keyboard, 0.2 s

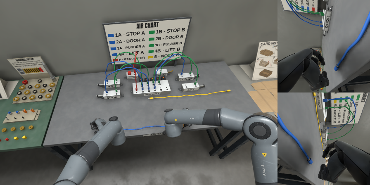R 289 798 443, 76 65 7, 5 -17 98, 10, tips 17 28 108, 26 65 109, 6 43 74, -13 41 66. L -285 799 379, -75 66 -8, 26 19 -95, 9, tips 18 -28 108, 26 -64 109, 6 -44 75, -13 -40 67. Base. Camera 854, -2 77 64, 100 3 0

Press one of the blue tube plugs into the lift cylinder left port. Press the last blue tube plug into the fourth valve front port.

R> f1 L> a2 w3 e1
